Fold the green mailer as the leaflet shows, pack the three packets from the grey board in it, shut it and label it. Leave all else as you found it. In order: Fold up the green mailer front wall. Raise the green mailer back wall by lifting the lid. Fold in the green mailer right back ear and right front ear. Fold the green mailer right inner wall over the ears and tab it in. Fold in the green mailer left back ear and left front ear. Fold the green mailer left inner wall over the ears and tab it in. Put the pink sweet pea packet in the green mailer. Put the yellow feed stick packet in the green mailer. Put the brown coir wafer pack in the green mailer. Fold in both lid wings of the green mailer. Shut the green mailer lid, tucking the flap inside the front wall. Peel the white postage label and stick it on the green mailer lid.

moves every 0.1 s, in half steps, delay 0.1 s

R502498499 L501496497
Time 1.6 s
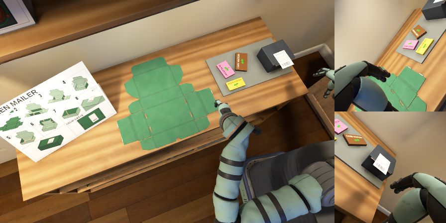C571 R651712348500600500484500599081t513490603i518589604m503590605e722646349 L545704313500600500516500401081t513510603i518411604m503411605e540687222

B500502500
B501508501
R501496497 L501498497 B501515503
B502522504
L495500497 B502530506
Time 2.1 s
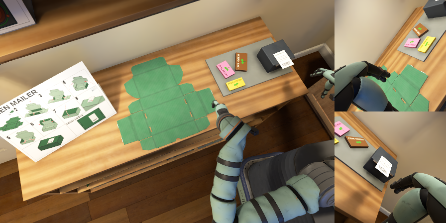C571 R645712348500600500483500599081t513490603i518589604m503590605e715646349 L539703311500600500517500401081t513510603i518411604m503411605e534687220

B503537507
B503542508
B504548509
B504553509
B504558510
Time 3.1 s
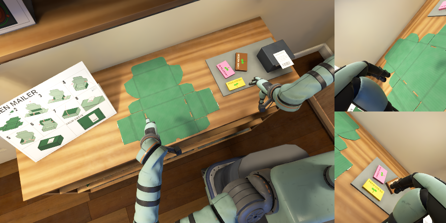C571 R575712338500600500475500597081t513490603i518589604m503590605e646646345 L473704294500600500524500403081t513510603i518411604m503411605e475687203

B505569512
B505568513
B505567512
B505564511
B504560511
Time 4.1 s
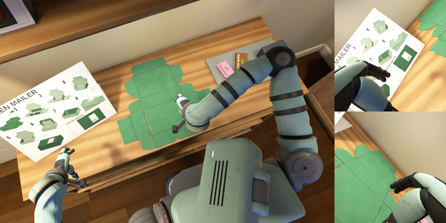C571 R503712322500600500467500595081t513490603i518589604m503590605e573646335 L404704269501600500532500405081t513510603i518411604m503411605e414687179

B502527505
B502520504
B501512502
B500505501
hold
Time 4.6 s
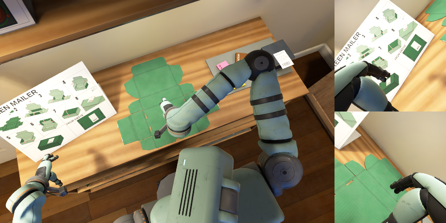C571 R492712319500600500466500594081t513490603i518589604m503590605e563646333 L394704265500600500533500406081t513510603i518411604m503411605e406687175

hold
hold
hold
hold
Ri499500500m500496500
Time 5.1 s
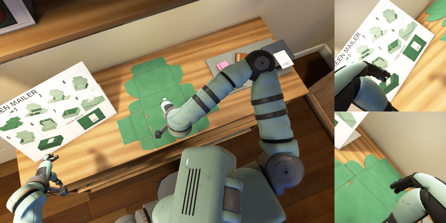C571 R492712319500600500466500594081t513490603i518589604m503590605e562646333 L394704265500600500533500406081t513510603i518411604m503411605e406687175

Ri498500500m500476497
Ri496500500m501455480
Ri496500500m501454466
Rm501471462
hold
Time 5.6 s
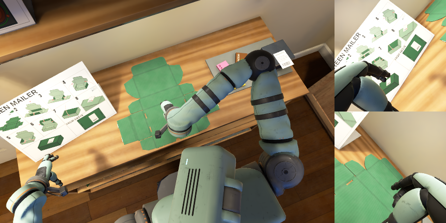C571 R492712319500600500466500594061t513490603i513588604m504537570e562646333 L395703265500600500533500406081t513510603i518411604m503411605e406687175

hold
Rm500500496
Rm500500498
R503498497498500501500
R503504491492504502500
R503510482485508505500e503504503
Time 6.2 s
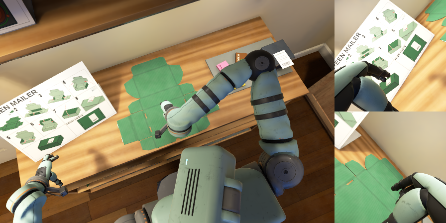C571 R493712319500600498467502594060t513489603i513588604m505537562e563647333 L395703265500600500533500406081t513510603i518411604m503411605e406687175

R501514472475510508500e505504503
R502518460465514509500e508512506
R502520447455522510500e509518508
R500516437446528514500e510516505
R497512427437536514500e513524508
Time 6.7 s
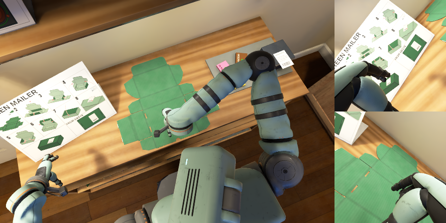C571 R492718307489594467480530593060t513489603i513588604m505537562e565649335 L395704265500600500533500406081t513510603i518411604m503411605e406687175

R495504420426546511500e516528510
R489490415416554508500e518526509
R483474415410562506500e520528508
R477458421401572501500e522536510
R471442436393582493500e526534508
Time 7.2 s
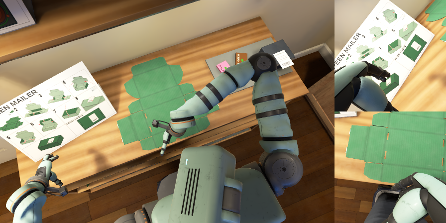C571 R487714283453547426515587546060t513489603i513588604m505537562e569657337 L395704265500600500533500406081t513510603i518411604m503411605e406687175

R462428455386586487500e525536507
R456416481380590480500e527538506
R454408509373592478500e533538506
R459402541372590481500e539536504
R468406571370590481500
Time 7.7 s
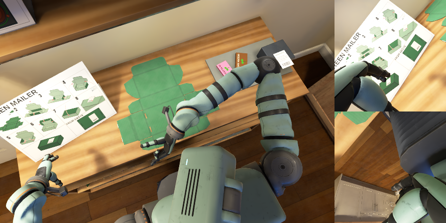C571 R474691279404495472518564426060t513489603i513588604m505537562e577664338 L395704265500600500533500406081t513510603i518411604m503411605e406687175

R482426594368590482500
R500452609370588481500
R519482616374584482500
R535510613381582484500
R550532603389582483500e536524495
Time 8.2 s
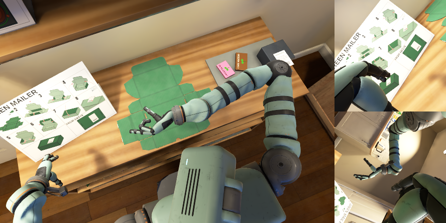C571 R472679310416532545445458428060t513489603i513588604m505537562e589671338 L395703265500600500533500406081t513510603i518411604m503411605e406687175

R566548588398580485500e535514493
R577556568411576485500e535514493
R582558551424570485500e531514492
R585556535436566483500e529512493
R584550525446560484500e525508492
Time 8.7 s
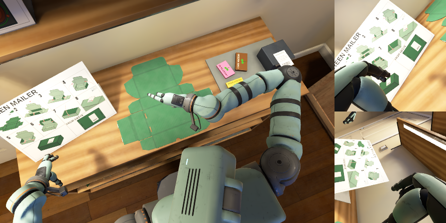C571 R492696330459583538420448528060t513489603i513588604m505537562e599675336 L395704265500600500533500406081t513510603i518411604m503411605e406687175

R578542514457552485500e523504493
R571536506465546484500e517504494
R562526503474538485500e513504496
R552520500481530487500e511504496
R539514498488522489500e506502498
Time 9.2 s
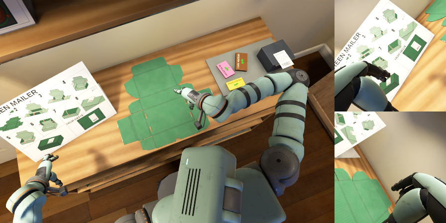C571 R514708333486598517439478576060t513489603i513588604m505537562e605676334 L395704265500600500533500406081t513510603i518411604m503411605e406687175

R527506498494514494500e504500499
R516502497497508497500e504500499
hold
hold
R502498499
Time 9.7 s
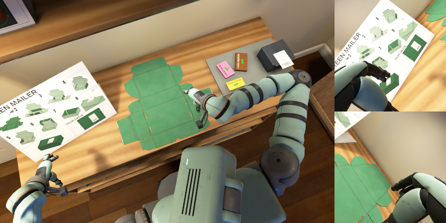C571 R517709333490598515444482581060t513489603i513588604m505537562e605676333 L395703265500600500533500406081t513510603i518411604m503411605e406687175

hold
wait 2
R504494499
hold
R503496497
hold
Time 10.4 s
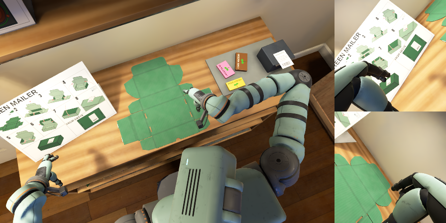C571 R517709333490598515444482581060t513489603i513588604m505537562e605676333 L395703265500600500533500406081t513510603i518411604m503411605e406687175

hold
R496512489500502500500t500501500i500499500e485522505 L516502510500504500500t500499500i500501500m500501500
R488532477500504500500t500506501i500493500e459596503 L532508521500510500500t500494501i500506501m500507500
R481548466500508500500t500509499i500488493e428694479 L547516533500516500500t500489501i500512501m500512500
R476560459501514502500t500512494i500489490e419690459 L558522542500520500500t500492501i500507501m500511500
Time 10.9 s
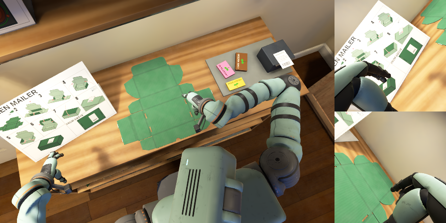C571 R514718327491599514448483583047t513497604i513576602m505537562e597698332 L402707271500600499525499403071t513503604i518420605m503419605e404686178

R471570450503518501500t500513488i500490487e428622460 L569526549500524500500t500494500i500505500m500505500
R465582438504518501500t500511488i500497494e432586459 L582530559502528499500t500498500i500501500
R464586436503518501500t500504493i500496495 L590532563502530499500t500487501i500509501m500503500
R469578443503516501500t500504496 L585530561502530499500t500498500i500502500m500502500
R474566452503512501500t500503500i500495498e463570438 L579528556502528499500t500489500i500506500m500504500e477432583
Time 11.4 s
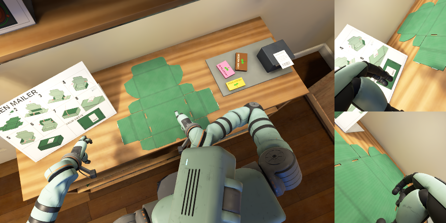C571 R505738313493598518461480590031t513509592i513569592m505537562e579726318 L422715286500600499501499400056t513494605i518426606m504424605e396674194

R483550466501508502500t500502499i500499500e482550451 L567526550502522499500t500504499i500497499m500499500e482468580
R494534481503504503500t500506499i501493499m500500499e494520477 L556522543501520497500m500499500e484540573
R497524490503502503500t500500499i500501500e502506493 L558520542501520497500e486582574
R498522492503502501500m501500500e503504495 L564522547502522499500e496592583
R501522496505502503500m500500501e507502496 L578528559502526499500e509600604
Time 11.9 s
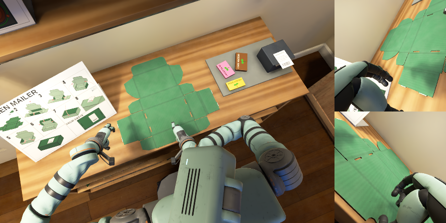C571 R502749308492597521466477591027t513512591i513566591m505537562e577734310 L438723300500600500480500402061t513497604i518424605m504424605e391683217

R504520499505500503500m500500501e510500499 L591534567502530499500e523598617
L596536570500534500500e538586616
R502500499 L596536570500534500500
L594536570502532499500
L592536569502532499500
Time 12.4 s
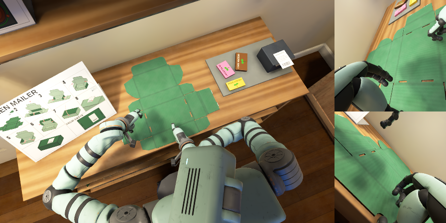C571 R502752308491597523466475591028t513511590i513567591m505537562e578734310 L464734320500600499451499413061t513497604i518423605m504423605e402705248

L589536566502530499500
L577534557501526497500
L553534540502518499500
Rt499500500 L530536522502510499500
L511536507
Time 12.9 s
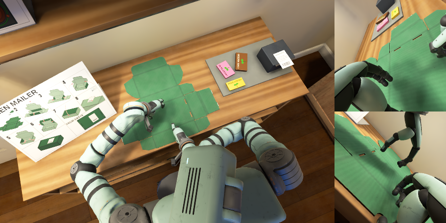C571 R502752308491597523466475591028t513511590i513567591m505537562e578734309 L481745333499600499433499426061t513497604i518423605m504423605e416713264

L500534500
L497528499
Rt499499500 L502516499e508518491
L499514498
hold
